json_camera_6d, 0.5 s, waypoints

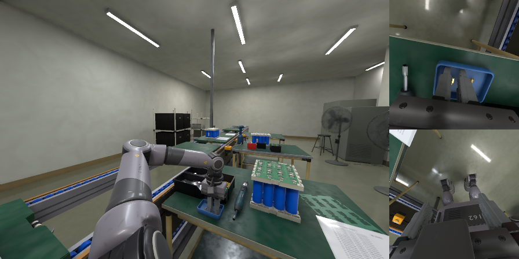R 263 47 16, 0 99 11, 30 10 -95, 94. L 78 335 536, -1 100 9, -89 -5 46, 16. Camera 407, 0 -99 -11
{"right": {"position": [0.263, 0.047, 0.016], "rotation": [0.954, -0.032, 0.297, 0.299, 0.103, -0.949], "gripper": 0.094}, "left": {"position": [0.078, 0.335, 0.536], "rotation": [-0.460, 0.070, -0.885, -0.888, -0.051, 0.457], "gripper": 0.016}}

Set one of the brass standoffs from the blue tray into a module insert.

{"right": {"position": [0.263, 0.047, 0.016], "rotation": [0.954, -0.033, 0.297, 0.299, 0.103, -0.949], "gripper": 0.094}, "left": {"position": [0.079, 0.335, 0.538], "rotation": [-0.457, 0.070, -0.887, -0.890, -0.050, 0.454], "gripper": 0.000}}
